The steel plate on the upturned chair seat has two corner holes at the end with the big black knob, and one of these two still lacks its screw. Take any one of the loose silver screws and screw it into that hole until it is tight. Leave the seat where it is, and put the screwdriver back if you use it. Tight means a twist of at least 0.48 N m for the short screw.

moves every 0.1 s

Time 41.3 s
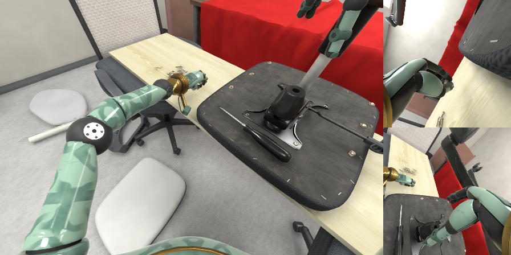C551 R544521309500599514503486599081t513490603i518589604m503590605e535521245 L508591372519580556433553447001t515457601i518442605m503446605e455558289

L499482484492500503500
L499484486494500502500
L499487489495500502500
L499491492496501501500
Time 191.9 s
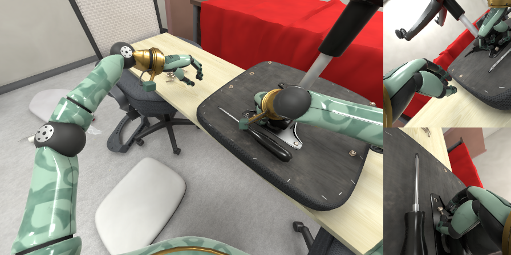C551 R551587329523596513500486599006t515526591i515553591m506537563e583543263 L502571351545588516424547455013t514467605i517440606m504442606e442560288

R500504498
R499503499
R499502499
hold
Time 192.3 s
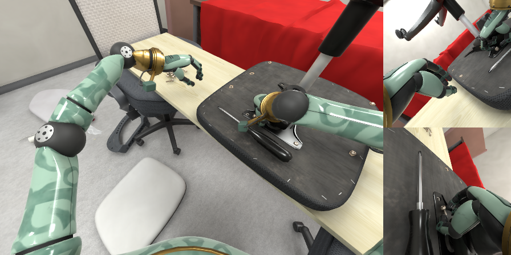C551 R551589329523596513500486599006t515526591i515553591m506537563e583543263 L502571351545588516424547455013t514467605i517440606m504442606e442560288

R500501499
hold
hold
hold
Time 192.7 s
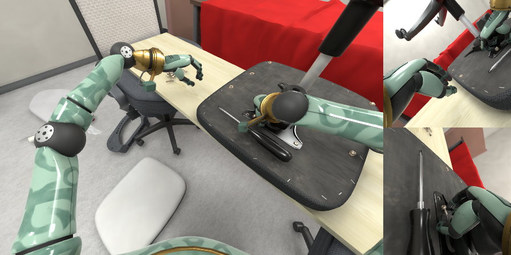C551 R551589329523596513500486599006t515526591i515553591m506537563e583543263 L502571351545588516424547455013t514467605i517440606m504442606e442560288

R500500499498500500500t500505500i501495500
R500500499494501500500
R499501499493501500500
R499501499494501500500t500503500i500495500
